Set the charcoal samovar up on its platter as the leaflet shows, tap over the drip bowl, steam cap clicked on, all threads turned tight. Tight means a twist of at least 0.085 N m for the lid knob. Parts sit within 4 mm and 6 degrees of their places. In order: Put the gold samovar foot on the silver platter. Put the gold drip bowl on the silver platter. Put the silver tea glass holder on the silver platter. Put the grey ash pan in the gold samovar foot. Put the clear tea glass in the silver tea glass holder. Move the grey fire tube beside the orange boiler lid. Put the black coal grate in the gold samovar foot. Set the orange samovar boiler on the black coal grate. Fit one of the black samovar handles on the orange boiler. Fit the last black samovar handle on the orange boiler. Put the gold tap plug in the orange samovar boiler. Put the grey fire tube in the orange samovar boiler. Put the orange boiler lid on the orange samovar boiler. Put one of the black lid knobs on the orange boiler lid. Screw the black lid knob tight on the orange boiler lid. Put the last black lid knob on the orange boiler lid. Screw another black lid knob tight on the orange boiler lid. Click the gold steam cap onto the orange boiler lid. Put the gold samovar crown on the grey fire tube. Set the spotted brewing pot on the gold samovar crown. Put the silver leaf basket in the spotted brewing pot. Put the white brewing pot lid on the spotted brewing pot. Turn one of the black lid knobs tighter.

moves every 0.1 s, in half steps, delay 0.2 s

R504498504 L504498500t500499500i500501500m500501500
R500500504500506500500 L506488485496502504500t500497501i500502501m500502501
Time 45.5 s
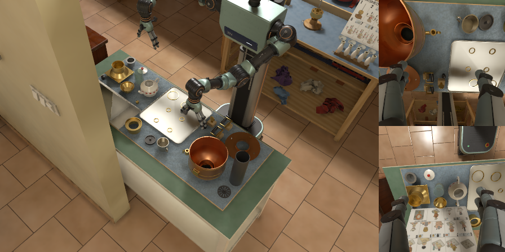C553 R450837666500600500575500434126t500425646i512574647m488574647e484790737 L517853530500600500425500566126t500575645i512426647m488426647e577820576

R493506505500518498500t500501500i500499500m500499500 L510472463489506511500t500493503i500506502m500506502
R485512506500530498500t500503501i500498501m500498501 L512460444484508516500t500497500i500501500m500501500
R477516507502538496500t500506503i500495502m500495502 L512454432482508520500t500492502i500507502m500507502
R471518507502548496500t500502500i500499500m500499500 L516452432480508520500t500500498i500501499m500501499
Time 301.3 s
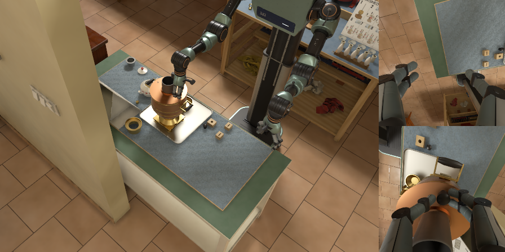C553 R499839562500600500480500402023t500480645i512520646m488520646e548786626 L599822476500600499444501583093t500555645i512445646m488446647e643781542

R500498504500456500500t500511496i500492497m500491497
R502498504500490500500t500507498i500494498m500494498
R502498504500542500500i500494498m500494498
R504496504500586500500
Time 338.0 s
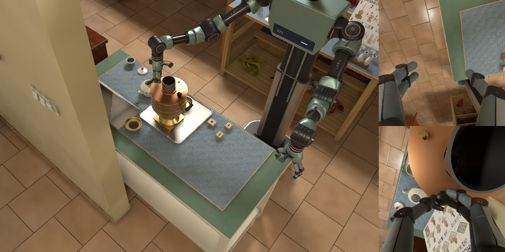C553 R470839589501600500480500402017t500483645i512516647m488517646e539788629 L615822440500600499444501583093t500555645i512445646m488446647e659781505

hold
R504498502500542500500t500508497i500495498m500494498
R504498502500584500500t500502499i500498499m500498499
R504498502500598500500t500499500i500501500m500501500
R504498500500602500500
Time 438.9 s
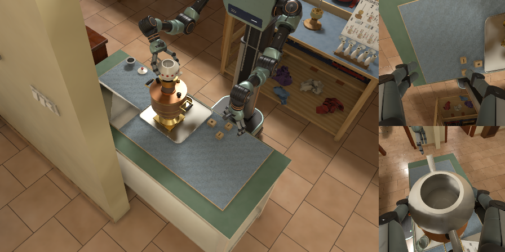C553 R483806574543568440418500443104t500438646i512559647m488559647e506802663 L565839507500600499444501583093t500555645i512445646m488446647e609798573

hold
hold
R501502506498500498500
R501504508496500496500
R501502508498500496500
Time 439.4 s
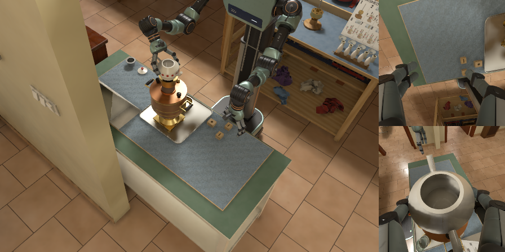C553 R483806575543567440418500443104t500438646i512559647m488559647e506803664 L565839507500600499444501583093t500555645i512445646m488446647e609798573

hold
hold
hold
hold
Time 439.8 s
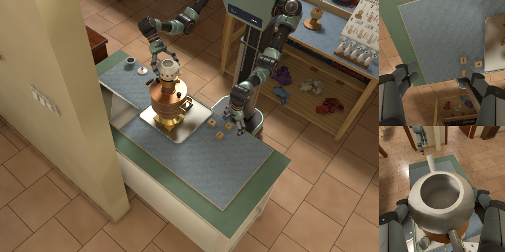C553 R483807575544566439418501443104t500438646i512559647m488559647e506804665 L565839507500600499444501583093t500555645i512445646m488446647e609798573

hold
R502496502
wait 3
R502498504498500500500
R502504504
R502508504
R502508504
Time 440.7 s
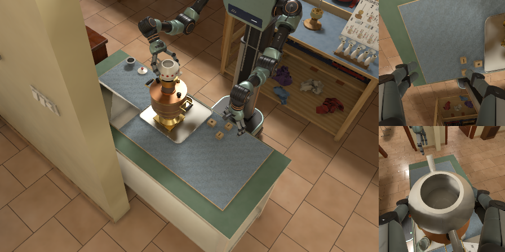C553 R483808575544565438418501443104t500438646i512559647m488559647e506804665 L565839507500600499444501583093t500555645i512445646m488446647e609798573

R502506504
R502506504
R502506504
R500506504
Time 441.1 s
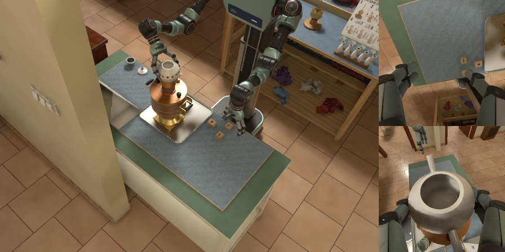C553 R483810575544565438418501443104t500438646i512559647m488559647e506806665 L565839507500600499444501583093t500555645i512445646m488446647e609798573

R500504504
hold
R502498504t500527501m500477501
hold
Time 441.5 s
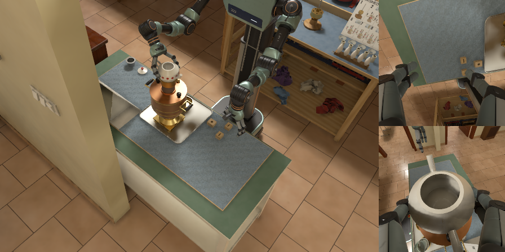C553 R483812575544565438418501443104t500438646i512559647m488559647e506806666 L565839507500600499444501583093t500555645i512445646m488446647e609798573

hold
R502500502t500513501i500489501m500488501
Rt500501500i500500501m500500501
Rt500499500i500502500m500502500
Rt500498500i500503500m500503500
Rt500497500i500503500m500503500
Rt500493500i500508500m500507500
Rm500507500
Rt500497500
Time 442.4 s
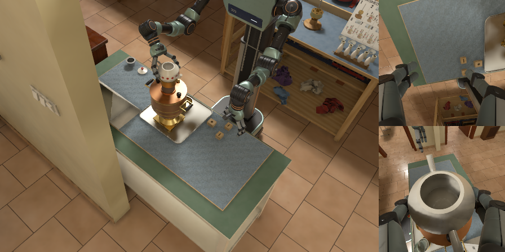C553 R483812575544565438418501443111t500434645i512562647m488563647e507806666 L565839507500600499444501583093t500555645i512445646m488446647e609798573

hold
hold
R495488511
R485472526
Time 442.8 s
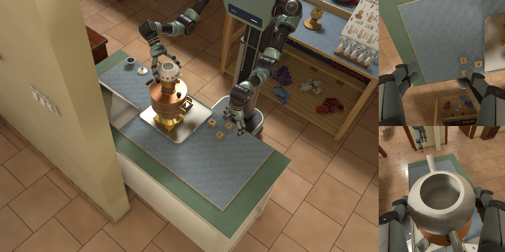C553 R483812575544565438418501443124t500429645i512569647m488570647e507806666 L565839507500600499444501583093t500555645i512445646m488446647e609798573

R476462539
R475460543
R473478549500506502500t500504501i500498501m500498501
R471510562504516502500t500507502i500496501m500495501
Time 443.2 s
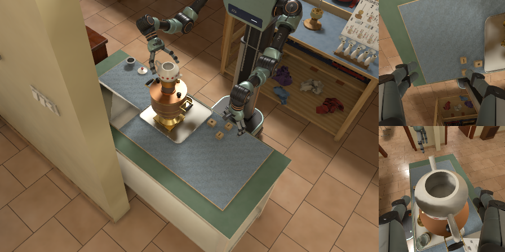C553 R479806581544565438418501443124t500429645i512569647m488570647e503805668 L565839507500600499444501583093t500555645i512445646m488446647e609798573

R468540574506522501500t500502500i500499500m500499500
R467552580506526503500t500505501i500496501m500496501
R465556583506528503500t500498499i500501499m500501499
R467556582506528503500t500505501i500496501m500495501
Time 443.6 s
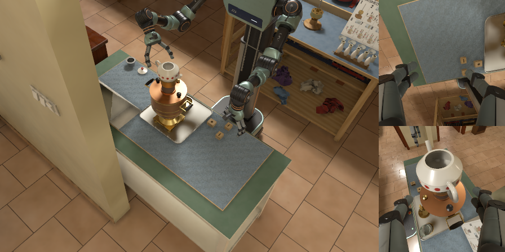C553 R471812596532569435410501456116t500434646i512567647m488567647e499813684 L565839507500600499444501583093t500555645i512445646m488446647e609798573

R467556582506528503500t500500499i500500499m500499499
R467556580506530503500t500503500i500498500m500498500
R467554578506528503500t500509501i500493501m500493501
R465556581506528503500t500499500i500501500m500501500
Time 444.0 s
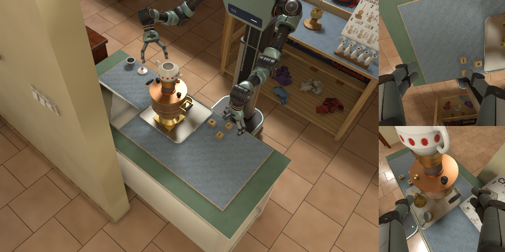C553 R463825614516573433403500477111t500436646i512565647m488564647e499819708 L565839507500600499444501583093t500555645i512445646m488446647e609798573

R465556581506528501500t500504501i500496501m500496501
R467556580506530501500t500497499i500500499m500500499
R467556582508530503500t500500499m500499499
R467556580508528503500i500499499m500499499
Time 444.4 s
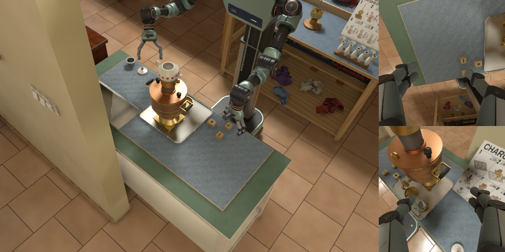C553 R454838631500576435400499499104t500440647i512561648m488560648e499816731 L565839507500600499444501583093t500555645i512445646m488446647e609798573

R467556580506528501500t500502499i500498499m500498499
R467556580506530499500t500504500i500498500m500498500
R467556580508530499500t500502500i500498500m500498500
R465554579508528499500t500503500i500497500m500496500
